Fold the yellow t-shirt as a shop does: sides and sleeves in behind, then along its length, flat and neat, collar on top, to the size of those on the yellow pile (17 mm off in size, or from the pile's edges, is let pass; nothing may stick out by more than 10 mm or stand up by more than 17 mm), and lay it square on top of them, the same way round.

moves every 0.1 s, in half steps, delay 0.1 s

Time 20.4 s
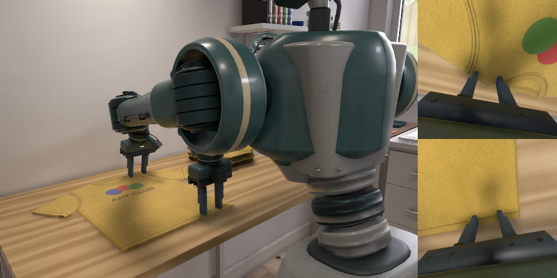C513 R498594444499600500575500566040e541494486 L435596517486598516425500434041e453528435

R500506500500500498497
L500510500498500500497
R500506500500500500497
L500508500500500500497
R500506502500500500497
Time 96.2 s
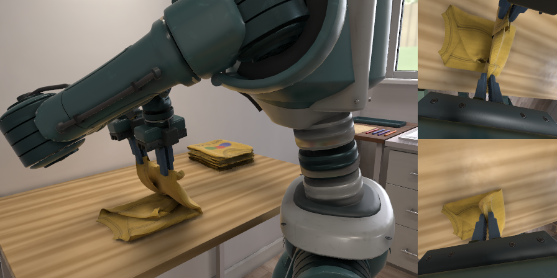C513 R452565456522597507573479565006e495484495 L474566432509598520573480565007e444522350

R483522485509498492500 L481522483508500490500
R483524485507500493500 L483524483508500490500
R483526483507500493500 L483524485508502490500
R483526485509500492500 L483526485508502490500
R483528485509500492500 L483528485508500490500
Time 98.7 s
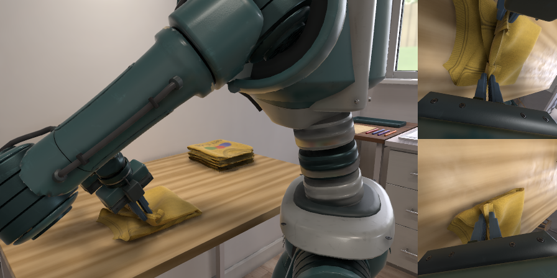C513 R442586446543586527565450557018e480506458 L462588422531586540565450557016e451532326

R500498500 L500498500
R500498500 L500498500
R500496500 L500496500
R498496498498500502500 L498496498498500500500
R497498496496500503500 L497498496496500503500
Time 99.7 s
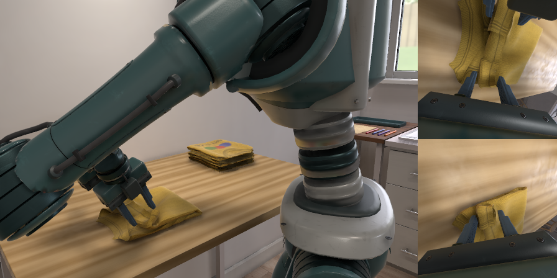C513 R439585444538590521568457560046e480504460 L460586420526590536567457560046e449530326

R481494483490500512500 L481494483490500512500
R483492483490500512500 L481492485490500512500
R483490485490500510500 L483490485490500510500
R486484488490500510500 L486482488490500510500
R490476492490500510500 L490476490490500512500e485478507
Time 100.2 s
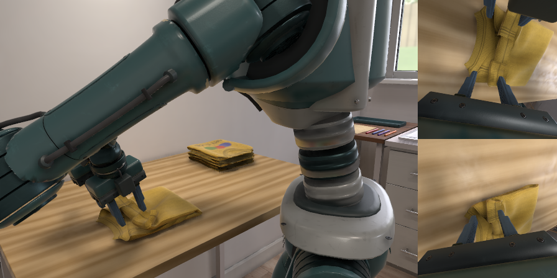C513 R434583440529595514571469563046e481501464 L455584416518595527571469563046e447526326

R495468493490500512500 L495468495490500512500
R497464496490500510500 L497464496490500510500
R502462502490500510500 L500462502492500510500
R507464505492500510500 L505462505492500510500
R510466508492500510500 L512466508492500510500
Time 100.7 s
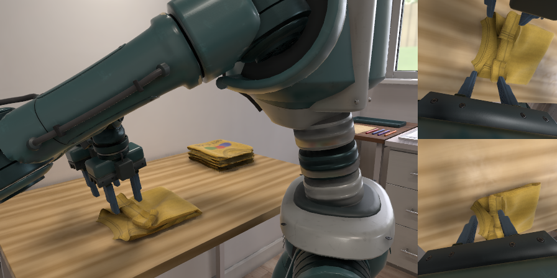C513 R434574439519598505573482565046e483493475 L454576415508598519574481565046e443521330

R512470510493500507500 L512472510493500507500
R510482508 L507484507497500505500
R503494504498500500500 L503494504498500502500
hold
hold
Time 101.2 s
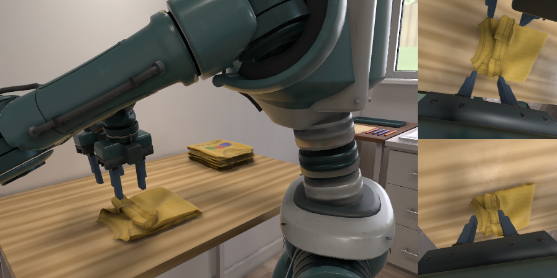C513 R435569441515599501574488566046e486490480 L456571416503599515574488566046e442519334

hold
hold
R507500505498500502500 L507500507498500500500
R516500511 L515500514498500502500
R526498522497500505500 L524498522497500505500
R531500527493500507500 L532498529493500507500
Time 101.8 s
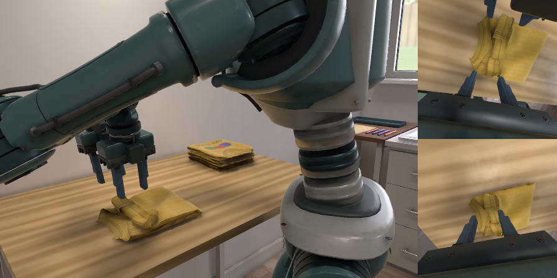C513 R438569442514599501574489566046e488489485 L458571418502599514575489566046e442520338

R539500533491502508500 L539498535492500510500
R546498538491502508500 L544498541492500510500
R548498540492500510500e552484562 L546498540492500510500
R548498538492500510500 L546500540492500510500
R546500538492500510500 L546502538492500510500
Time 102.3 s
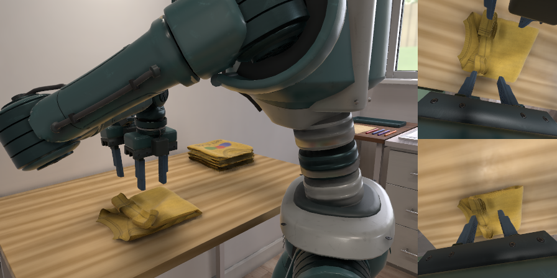C513 R448569452505600494575500566046e501486501 L469570428494600506575500566046e445521356

R546502538492500510500 L544502539492498510500e524494573
R545508536491500508500 L544508539492500510500
R543514537491500508500 L542514539493500507500
R543522535493500507500 L541522537493500507500
R541524535493500507500 L539526533493500507500
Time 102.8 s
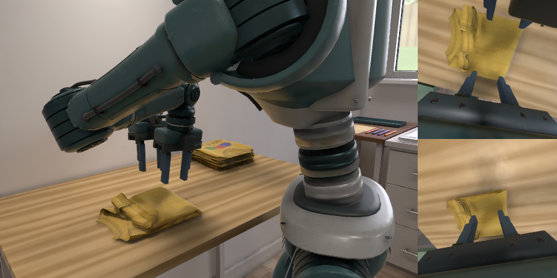C513 R460571462497599486575511566046e517487513 L480573438486599499574511566046e453521374

R536524530493500505500 L536526530495500507500
R531522525495500505500 L529522525495500507500
R522518518497500505500 L522518518497500505500
R515514514496500503500 L515514514498500502500
R507506507
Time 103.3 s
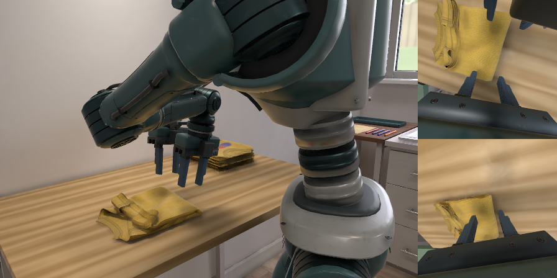C513 R468577468492598482574518565046e528490517 L488579444481598494573518565046e461523383

hold
L500500500
R500500500
hold
hold
R500502500500500500495 L500502500500500500495
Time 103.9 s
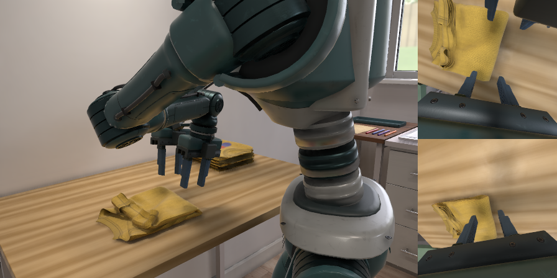C513 R469577469492598481574519565046e528490518 L488579445481598494573518565046e461523383

R500508500 L500508500
R500512500 L500512500498500500496
R500512500 L500512500
R500512500 L502512500
R500512500 L502512500
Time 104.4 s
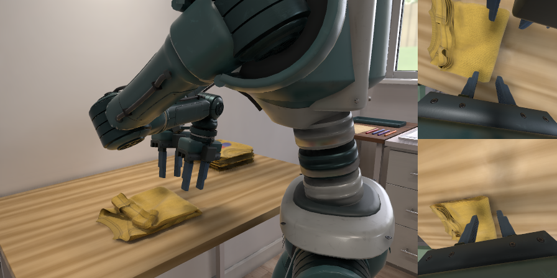C513 R469580469492598481574519565041e528491517 L488582445480598493573519565039e462524383

R500512500500500500497 L500512500
R500512500 L500512500
R500512500 L500512500
R500512500 L500510500
R500512500 L500510500
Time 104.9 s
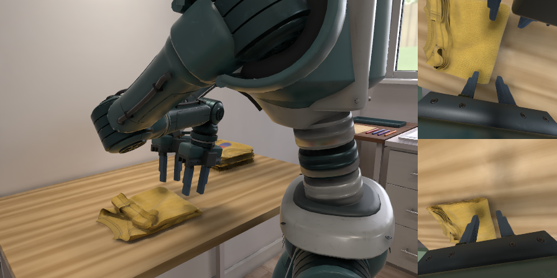C513 R469583469492598481574519565038e527493517 L488585445481598493573519565039e462525383

R500512500 L500512500
R500512500 L500512500
R500512500 L502512502
R500512500 L502512502
R500512500 L500512500500500502500
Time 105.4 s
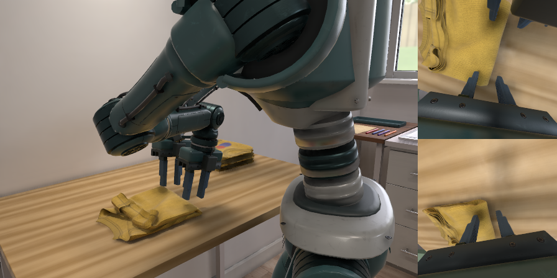C513 R469586469492598481574519565038e526494516 L489588445481598493573519565039e463526383

R500512500 L500510500
R500512500 L500510500
R500512500500500502500 L500512500
R500512500 L500512500
R500512500 L500512500
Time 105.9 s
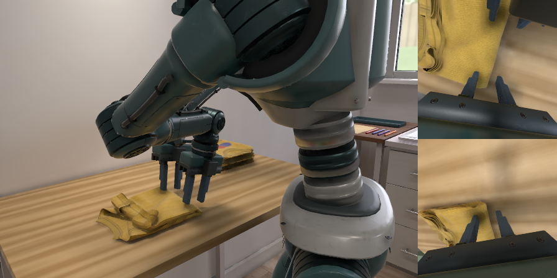C513 R469589469491598481573519565038e526496516 L489591445480598494573520565039e464527383

R500512500 L502512500
R500512500e493502497 L502512500
R500510500e491500498 L500510500e498498502
R500506500 L500508500
hold
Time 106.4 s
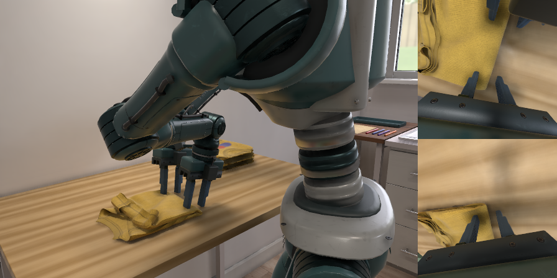C513 R469592469491598481573519565038e524497515 L489594445480598494573520565039e464528383

R500502500
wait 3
R500502500 L500502500
R500504500 L498504500
R500506498 L498506500
L498506498
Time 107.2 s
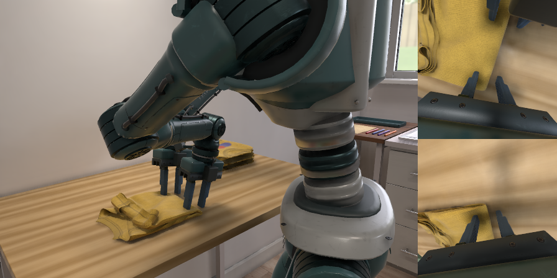C513 R468593469491598481573519565038e524497515 L489594445480598494573520565039e465528383

R500504498 L500506498
R500506500 L498506500
hold
hold
hold
